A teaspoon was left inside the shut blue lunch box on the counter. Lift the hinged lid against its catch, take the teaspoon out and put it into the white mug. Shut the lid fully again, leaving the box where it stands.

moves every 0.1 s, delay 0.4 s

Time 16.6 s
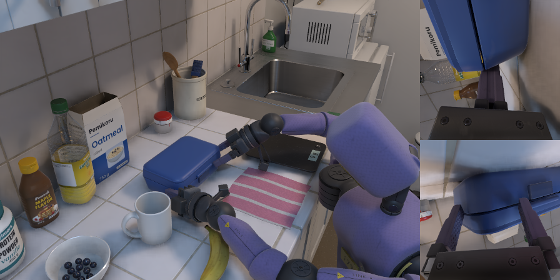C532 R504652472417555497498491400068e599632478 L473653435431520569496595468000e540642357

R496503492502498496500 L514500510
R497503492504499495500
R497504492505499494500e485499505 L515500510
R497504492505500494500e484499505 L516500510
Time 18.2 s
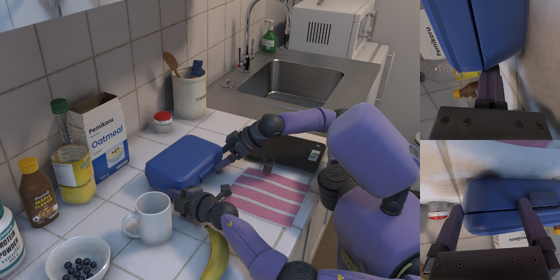C532 R506653470428567517480503402068e594628478 L474653435430520569497595468000e539642357

R497503493500501500500
R496503493500502500500
R496503493500502501500
R496503493499501502500 L514500510
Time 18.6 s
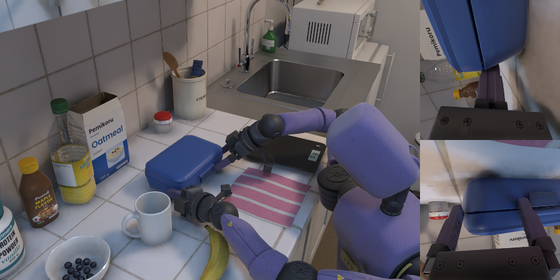C532 R506653470428567517480502402068e595628478 L474653435430521569497595468000e539642357

R495502493498500503500
R495502493498500504500
R496501493498500504500
R496501493497499503500 L514500510
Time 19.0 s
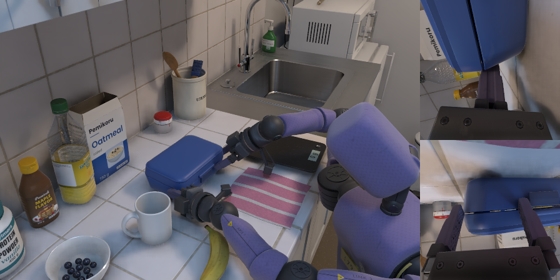C532 R507653470428566519476502403068e594627478 L474653436430520569497595468000e539642357

hold
hold
R495501493496499502500
R495500493495500504500
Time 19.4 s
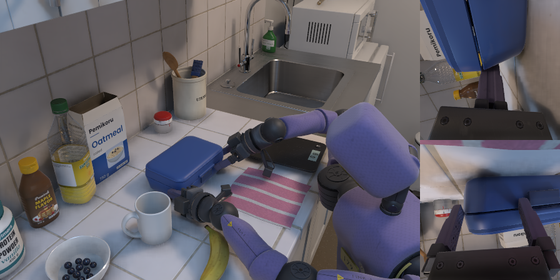C532 R507653470425563520475500403068e596628478 L474654436430520569497595468000e539642356

R495500493495500505500
R495499493495499505500
R499498497496499503500 L506501501
R502497498497500503500
R502497498497500503500 L503500498
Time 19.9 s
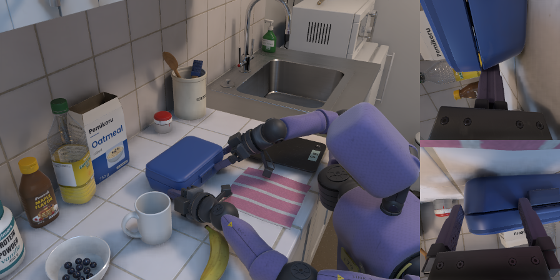C532 R507653470424562520474498404068e596628478 L474654436430520569497595468000e539642356

R502498499498500502500
hold
hold
hold
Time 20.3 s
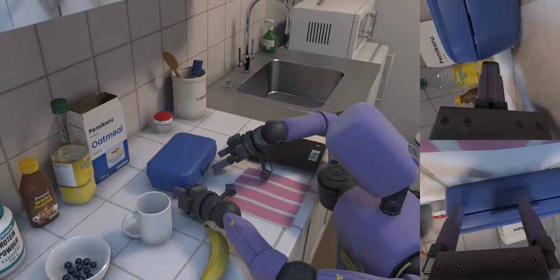C532 R505652468420558516475492404068e597630478 L477654438434520572495595469000e539642357

hold
L502499498
L501499498
hold
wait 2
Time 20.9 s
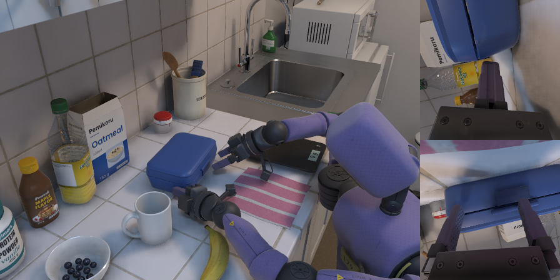C532 R505652468419557515475490404068e597630478 L477654438434520572495595469000e539642357

R502485500499501497500 L512498497498500499500
R501471500499503493500 L521496495497501498500
R492465501500504490500 L524495493496501498500
R481465504500504488500 L523496494495500497500
R472477506500503489500e441500504 L520497498496500497500
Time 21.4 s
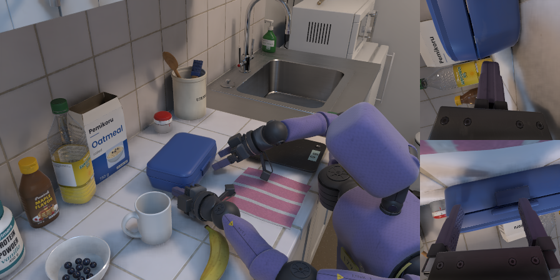C532 R505652468419557515475490404068e597630478 L477654438434520572495595469000e539642357

R468489507500502492500e440514501 L518498501496500498500
R468495509500502494500e433535495 L517498503496500498500
R473499509500503495500e425548484 L514498503497501498500
R476502507499503495500e436535476 L512499504497501498500
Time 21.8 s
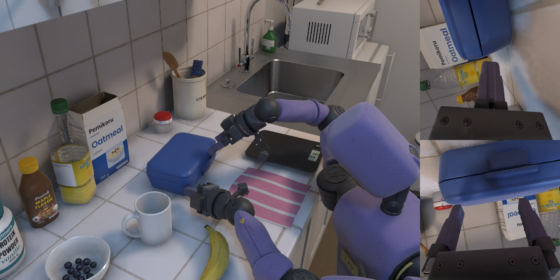C532 R501638470430569518468493405068e584625480 L486652436435527571498593463000e538639350

R477499503500502495500 L511499504497500499500
R477497504502502495500 L511499504497500499500
R469499509501503495500 L513500505497500498500
R460503513501503495500 L515500507496500498500e502492511
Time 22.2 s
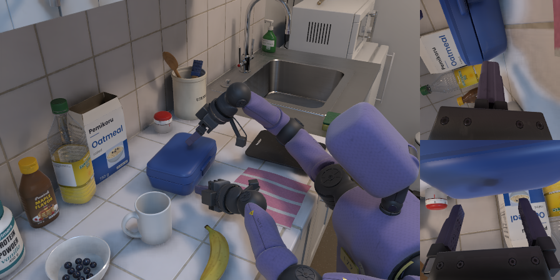C532 R487635474438576519465495406068e555638478 L492652437436533570501591458000e538636350

R462509513501502495500 L511500505e502492507
R472514511501502495500 L505500501499500499500e501496503
R487519506501501496500 Le500502503
R500523501501501498500
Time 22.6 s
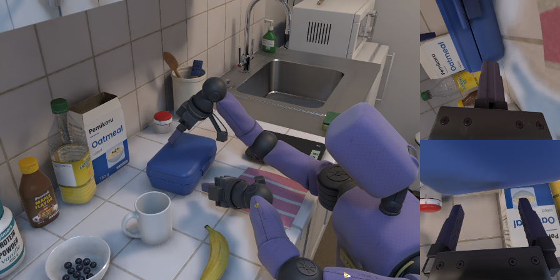C532 R475635477446582519462497407068e538639467 L497652439437538568503589454000e539634352

R509518499501502499500e505517512
R515508496500503499500
R518503496499506498500 L502499499
R519501497499509498500
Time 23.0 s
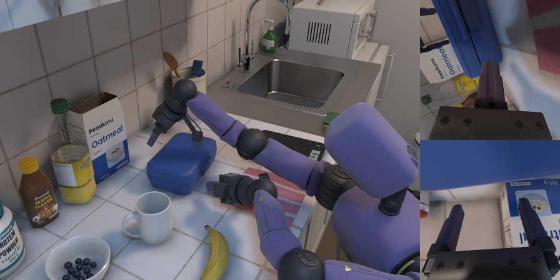C532 R462642482453586519461499408068e529631457 L499652441438541567505587451000e539632354

R518501498498511497500
R518501499498512497500
R518501499498512497500
R518501498498511497500
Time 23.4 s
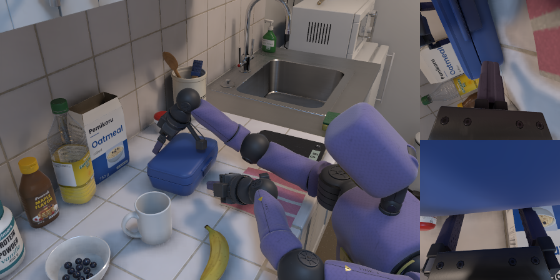C532 R466647481457587522456500410068e533638462 L499652441438541567505587451000e539632354

R517501497498510498500
R515501498498509498500e506499505
R510501499498505499500e503498503
R505501499499502500500
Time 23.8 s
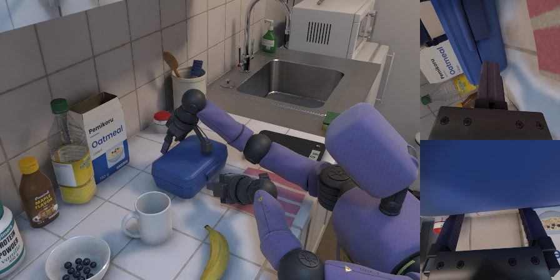C532 R474647481465590527441501419068e535639465 L499652441438541567505587451000e539632354

R502501499
hold
hold
hold
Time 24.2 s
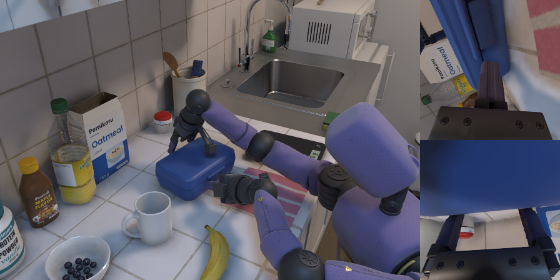C532 R479648480470591528432501427068e537639467 L499652441438541567505587451000e539632354

hold
L501499500
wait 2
L501496501502502500540
L501493503503503500540
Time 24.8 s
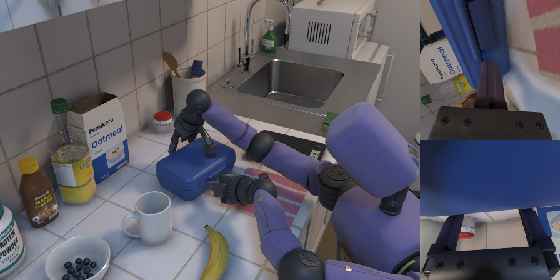C532 R479648480471591529432501427068e537639467 L499652441438541567505587451000e539632354

L501491504504504499539
R501500499499499501500 L501490505505504499500
R500500499499498501500 L501490505505504499500
R500501500 L501490505505504499500
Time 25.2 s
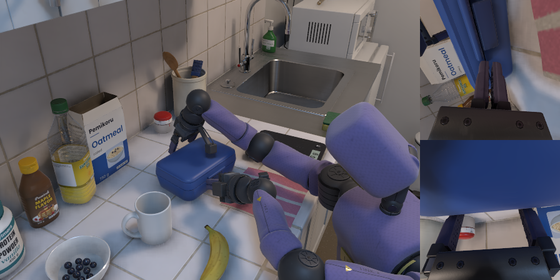C532 R479648480471591529432501427068e537639467 L499651442439540569504588453010e539632354

R500501500500498501500 L500494504504503499500
L499499503502500499500
R499501500500498500500 L499500503501499499500
R500499500500498501500 L500500502501499499500
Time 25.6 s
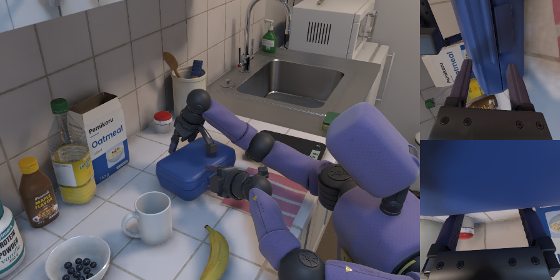C532 R479648480470591528433501426068e537639467 L499647444444536575503591459042e539632354

L501499499501500499500
hold
L502500499
hold
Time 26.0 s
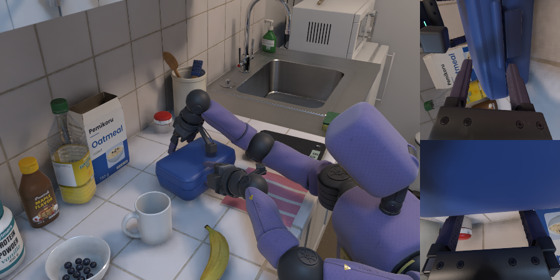C532 R479648481470591527435501424068e537640467 L497646446446535576505592462042e540632356

hold
L501499500
R503499498500499500500 L500499501
L499500502
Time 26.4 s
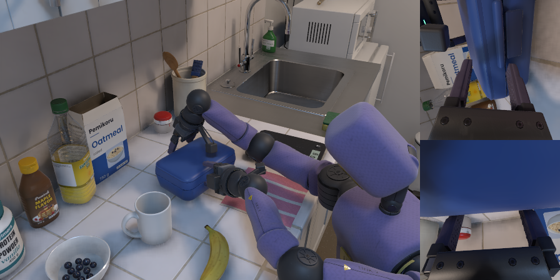C532 R479648480469591527435500424068e538640467 L497646446446535577506592462042e540632356

R503499497 L499501502
L499501502
R504499496500498500500 L499502502
L498503502501500500500
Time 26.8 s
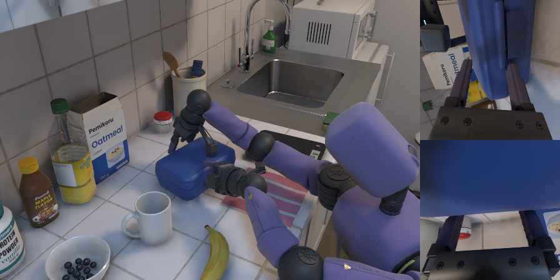C532 R479648480469591527435500424068e538640467 L497646446446535577506592462042e540632356

R504499495 L498502502502499499500
R505499493501497500500 L498501502503498498500
R507499492501497500500 L497501503504498497500
R507499491 L496501502505498495500
